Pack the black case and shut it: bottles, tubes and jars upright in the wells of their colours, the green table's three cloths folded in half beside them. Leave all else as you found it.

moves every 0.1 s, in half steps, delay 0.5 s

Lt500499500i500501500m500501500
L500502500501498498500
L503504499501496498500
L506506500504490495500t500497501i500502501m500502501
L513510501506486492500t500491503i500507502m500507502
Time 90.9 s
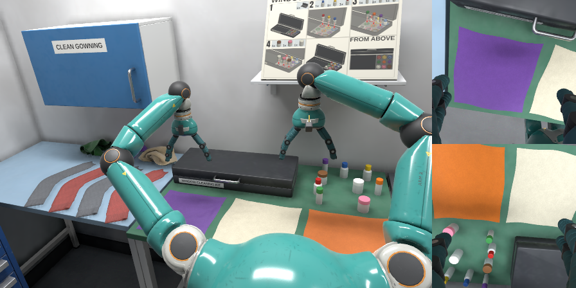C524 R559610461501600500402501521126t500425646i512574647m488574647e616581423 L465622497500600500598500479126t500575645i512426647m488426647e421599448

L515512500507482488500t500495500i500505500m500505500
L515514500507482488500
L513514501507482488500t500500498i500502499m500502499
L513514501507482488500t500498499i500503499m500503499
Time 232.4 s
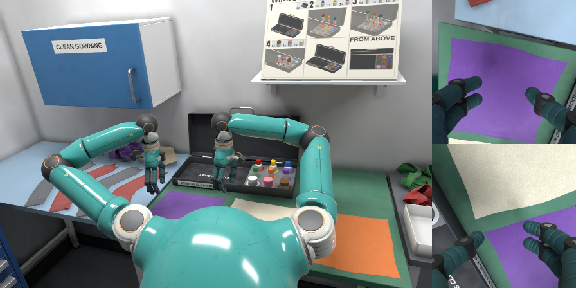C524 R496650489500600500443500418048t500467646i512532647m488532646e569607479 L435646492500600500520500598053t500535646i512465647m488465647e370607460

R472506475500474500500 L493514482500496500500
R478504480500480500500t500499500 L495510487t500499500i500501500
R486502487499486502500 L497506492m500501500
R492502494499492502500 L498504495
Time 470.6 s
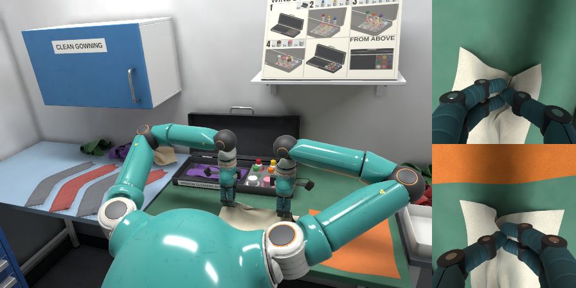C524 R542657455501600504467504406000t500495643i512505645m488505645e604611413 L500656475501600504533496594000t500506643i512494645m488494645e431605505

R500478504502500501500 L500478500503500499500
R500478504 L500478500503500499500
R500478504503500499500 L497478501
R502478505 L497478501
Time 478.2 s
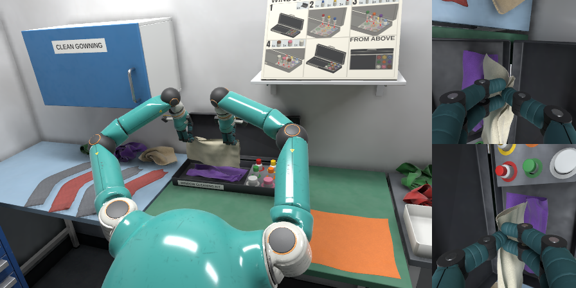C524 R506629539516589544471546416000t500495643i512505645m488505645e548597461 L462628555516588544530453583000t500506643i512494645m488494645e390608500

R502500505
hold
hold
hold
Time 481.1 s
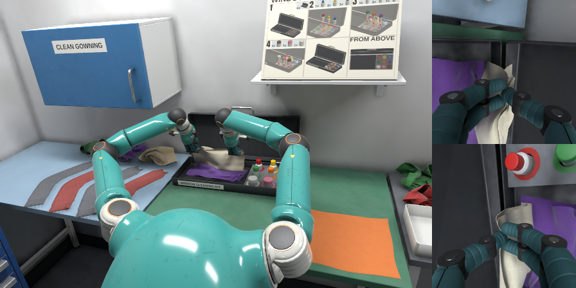C524 R509647550519583553473556422000t500495643i512505645m488505645e551607465 L465646566519583552528444578000t500505643i512494645m488494645e390617503

R498500499 L500500500
hold
hold
hold
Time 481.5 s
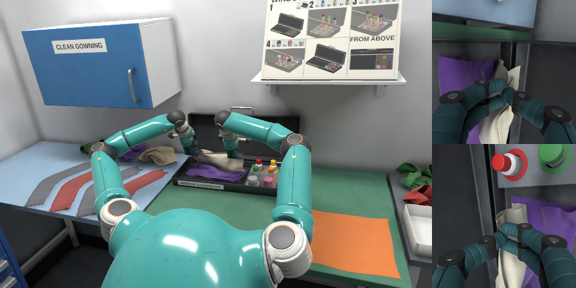C524 R509648547518585550472553420000t500495643i512505645m488505645e552607465 L464648563518585550528447580000t500506643i512494645m488494645e388618502

R499502497 L499502497
R498504495497500501500 L498506495497500501500
R496510490496500500500 L496510490496500500500
R494512484493500501500e501498498 L494512484495500502500
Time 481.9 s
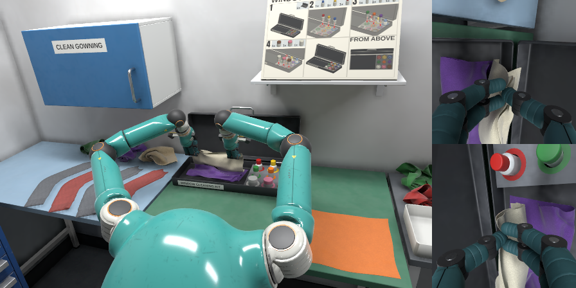C524 R508649546517585550472553420000t500495643i512505645m488505645e552607465 L464648563518585550528447580000t500506643i512494645m488494645e388617502

R494514482493500501500e503498497 L493514482493500501500
R496512483495500502500e505498498 L494514482493500501500
R494516482492500503500 L494514484492500503500
R494516482492500503500 L494514484492500503500
R494514484492500503500 L494514482492500503500
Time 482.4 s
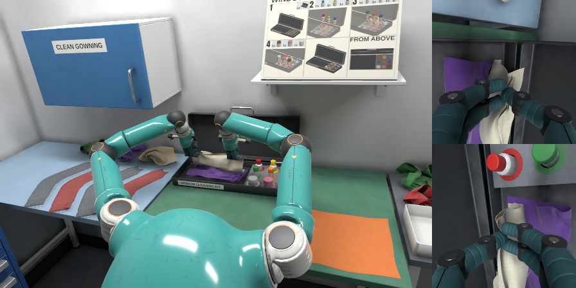C524 R508650545517586549472552419000t500495643i512505645m488505645e552607465 L464649562517586548529449581000t500506643i512494645m488494645e388618502

R494514484492500503500 L494514482494500504500
R494514482493500501500 L494514482494500504500
R494514482495500502500 L494516482493500501500
R494514482494500504500 L494514482493500501500
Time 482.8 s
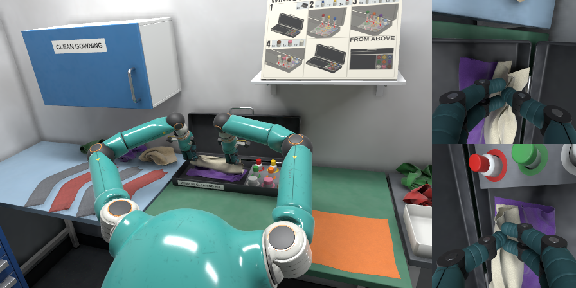C524 R507653541516588544471547417000t500495643i512505645m488505645e553607464 L462652558516588544529453583000t500506643i512494645m488494645e387618502

R494514484492500503500 L494512484493500501500e493494495
R495512487 L495512487495500502500
R494508489496500500500 L496508490495500502500
R497504492 L497506492
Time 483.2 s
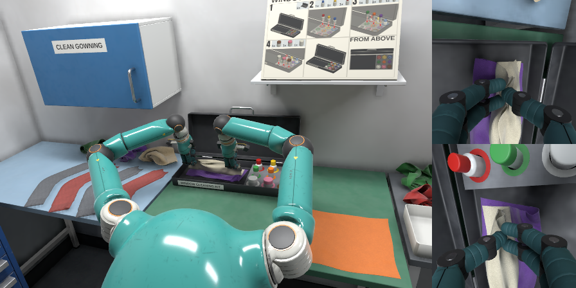C524 R505656537514591539470541414000t500495643i512505645m488505645e553608465 L461655554514591539531458586000t500506643i512494645m488494645e386619501

R498504495 L498504495
hold
hold
hold
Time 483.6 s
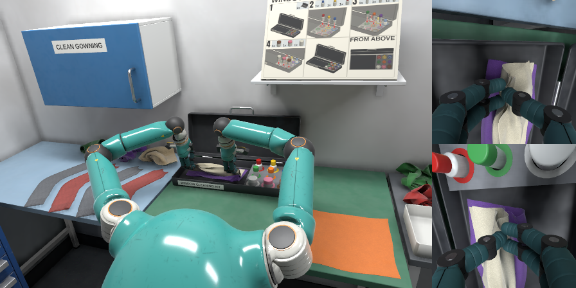C524 R504659534512593535469537412000t500495643i512505645m488505645e554610465 L460658550513593535531463587000t500506643i512494645m488494645e384618501

hold
R498502499499500502500 L501502498
R499504497 L499504497
R499506493497500501500 L497506497497500501500
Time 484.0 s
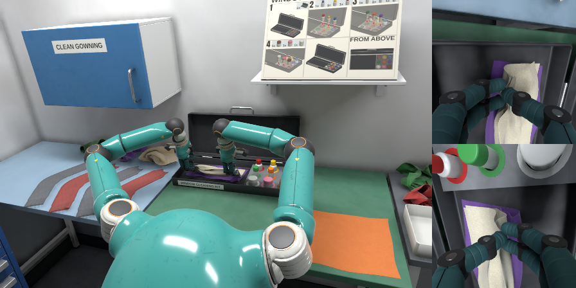C524 R503660532512593534469536412000t500495643i512505645m488505645e555610465 L459659549512593534531464588000t500506643i512494645m488494645e384619500

R498508488496500500500 L497510497495500502500
R497510488496500500500 L498512495495500502500
R498512490495500502500 L498512495
R497510492 L498510495497500501500
R498508495497500501500 L497508497497500501500
R500506496 L499506497497500501500
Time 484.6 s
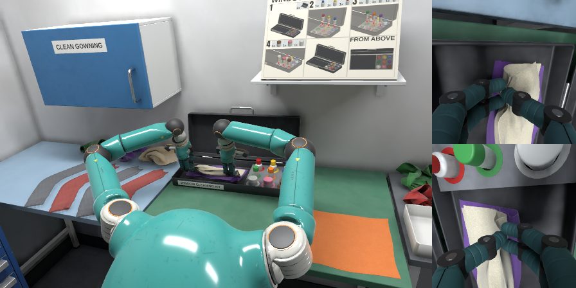C524 R503661532511594533469535412000t500495643i512505645m488505645e555610465 L459660548512594533531465588000t500506643i512494645m488494645e384619500

R499504497
L500502500
hold
hold
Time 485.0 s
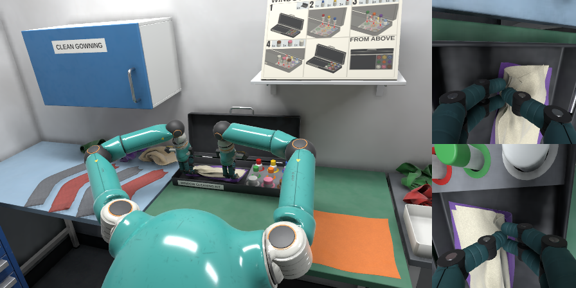C524 R503663529511595530468532410000t500495643i512505645m488505645e556612465 L458663547511595530532468589000t500506643i512494645m488494645e384619501

hold
Rt500513493i500489495m500489495 Lt500487493i500510495m500511495
Rt500505498i500496498m500496498 Lt500495498i500504498m500504498
Rt500495502i500504501m500504501 Lt500504502i500497501m500496501
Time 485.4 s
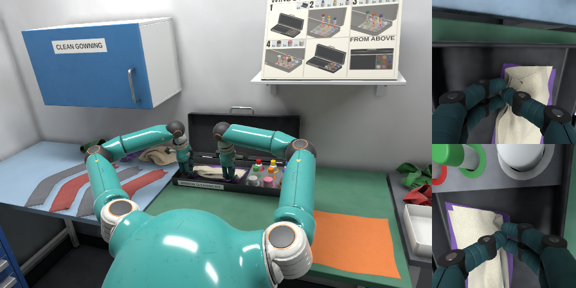C524 R502664529510595529468531410000t500495643i512505645m488505645e556612465 L458664547510595529532469590000t500506643i512494645m488494645e384620501

Rt500492503i500507502m500507502 Lt500507503i500494502m500494502
Rt500491503i500507502m500507502 Lt500508503i500494502m500493502
Rt500495501i500505501m500505501 Lm500496501
Ri500502500m500502500 Lt500502500
hold
Rt500498500i500502500m500502500 Lt500502500i500498500m500498500
R499500497 L499498497
